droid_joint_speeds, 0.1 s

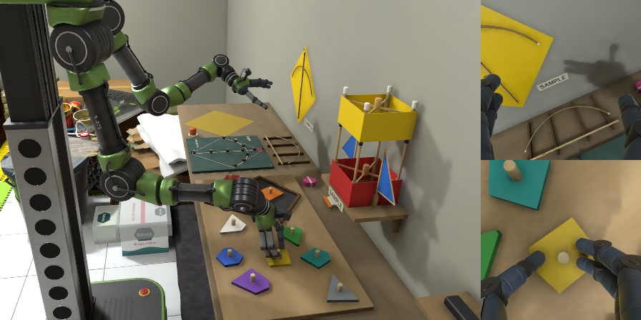R joints 20 5 90 36 -67 90, 587 -354 46, 32 -22 -92, -57 -82 0, 34, tips 0 -26 146, 12 25 147, -12 25 146. L joints 30 22 90 60 -95 19, 707 376 284, 92 -17 -35, -30 -88 -36, 126, tips 0 75 145, 12 -74 147, -12 -74 147. Torso joints 665. Base. Camera 264 -1363 866, 17 88 -45, 98 -18 3

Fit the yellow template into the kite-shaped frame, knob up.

[0.00, 0.00, 0.00, 0.00, 0.00, 0.00, 0.80, 0.000, 0.010, 0.000, 0.000, -0.010, 0.000, 0.000, -0.010, 0.000, 0.00, 0.00, 0.00, 0.00, 0.00, 0.00, 0.00, 0.000, 0.000, 0.000, 0.000, 0.000, 0.000, 0.000, 0.000, 0.000, 0.000, 0.000, 0.000, 0.00]
